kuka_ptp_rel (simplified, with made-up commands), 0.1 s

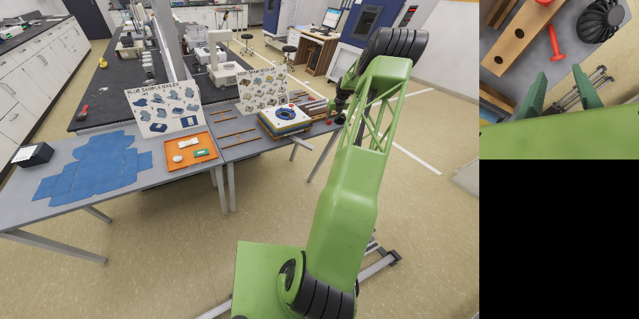R joints 19 52 76 -6 42 -14, 1008 -344 68, 15 -12 -98, -2 -99 12, 47. Torso joints 586. Base. Head 5 49. Camera 18 202 704, 66 6 -75, 9 -100 0

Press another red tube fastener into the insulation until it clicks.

PTP_REL {A1 0.02, A2 0.11, A3 -0.13, A4 0.00, A5 0.05, A6 -0.03}
